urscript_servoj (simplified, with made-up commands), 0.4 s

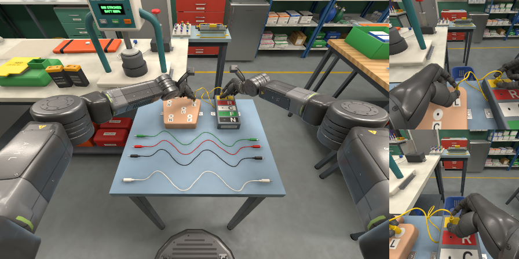R joints 79 25 -95 51 -100 25 -119, 722 -137 62, 17 57 -81, 96 -27 1, 11, tips 15 29 124, 15 65 126, 7 44 74, -10 40 66, -22 39 60. L joints 80 16 -96 60 53 -33 92, 691 6 72, 17 -56 -81, -97 -25 -2, 0, tips 15 -37 123, 17 -57 124, 6 -45 63, -10 -42 56, -22 -42 51. Torso joints 349. Base. Head 0 49. Camera 77 -1 557, 65 0 -76, 0 -100 0
right: servoj([1.3820, 0.4359, -1.6662, 0.8868, -1.7431, 0.4432, -2.0851])
right: rq_move(227)
right: set_thumb([0.015, 0.029, 0.124])
right: set_index([0.015, 0.065, 0.126])
right: set_middle([0.007, 0.044, 0.074])
right: set_ring([-0.010, 0.040, 0.066])
right: set_little([-0.022, 0.039, 0.060])
left: servoj([1.3962, 0.2774, -1.6752, 1.0386, 0.9224, -0.5731, 1.6043])
left: rq_move(255)
left: set_thumb([0.015, -0.037, 0.123])
left: set_index([0.017, -0.057, 0.124])
left: set_middle([0.006, -0.045, 0.063])
left: set_ring([-0.010, -0.042, 0.056])
left: set_little([-0.022, -0.042, 0.051])
set_torso([0.349])
set_base([0.000, 0.000, 0.0000])
set_head([-0.0005, 0.8568])

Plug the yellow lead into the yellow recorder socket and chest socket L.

right: servoj([1.3817, 0.4353, -1.6659, 0.8857, -1.7423, 0.4433, -2.0862])
right: rq_move(226)
right: set_index([0.015, 0.066, 0.126])
right: set_little([-0.021, 0.039, 0.060])
left: servoj([1.3955, 0.2802, -1.6749, 1.0384, 0.9243, -0.5716, 1.6009])
left: set_thumb([0.020, -0.068, 0.106])
left: set_index([0.022, -0.027, 0.106])
left: set_ring([-0.011, -0.042, 0.057])
left: set_little([-0.021, -0.042, 0.051])
set_head([-0.0022, 0.8550])
